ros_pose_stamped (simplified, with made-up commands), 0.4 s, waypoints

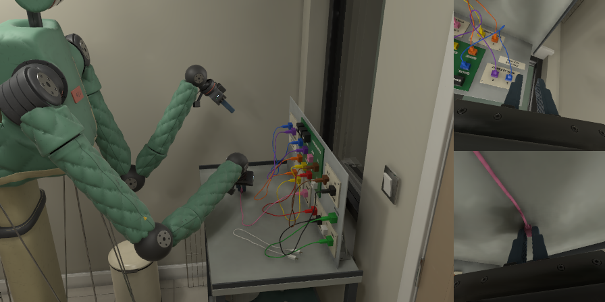R 712 180 19, 16 52 -84, -96 30 0, 10. L 682 302 336, 65 14 -74, -21 98 0, 24. Base. Camera 501 -1434 983, 8 90 -44, 99 -10 -2
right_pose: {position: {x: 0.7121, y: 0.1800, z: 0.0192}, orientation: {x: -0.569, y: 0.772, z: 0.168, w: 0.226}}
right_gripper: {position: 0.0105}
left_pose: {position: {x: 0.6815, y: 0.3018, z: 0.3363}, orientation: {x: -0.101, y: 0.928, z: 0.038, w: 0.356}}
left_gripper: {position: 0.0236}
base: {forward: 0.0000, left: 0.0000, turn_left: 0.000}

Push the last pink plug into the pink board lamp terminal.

right_pose: {position: {x: 0.7153, y: 0.2061, z: 0.0792}, orientation: {x: -0.565, y: 0.774, z: 0.169, w: 0.230}}
right_gripper: {position: 0.0000}
left_pose: {position: {x: 0.6815, y: 0.3025, z: 0.3361}, orientation: {x: -0.101, y: 0.928, z: 0.038, w: 0.356}}
base: {forward: -0.0003, left: -0.0001, turn_left: 0.000}
